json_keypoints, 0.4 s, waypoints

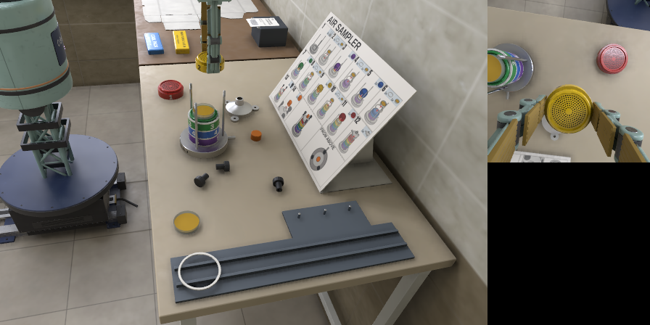R 591 -429 167, 0 2 -100, -1 100 2, 76. Base. Camera 430 -1360 632, 22 72 -66, 97 -23 7
{"arm": {"points": [590.9, -430.5, 286.8, 591.7, -476.6, 166.0, 591.2, -380.5, 167.5]}, "base": [0.0, 0.0, 0.000]}

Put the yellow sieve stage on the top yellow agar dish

{"arm": {"points": [557.2, -557.6, 338.9, 557.4, -603.1, 218.8, 556.9, -511.6, 219.0]}, "base": [-0.1, -0.1, 0.000]}
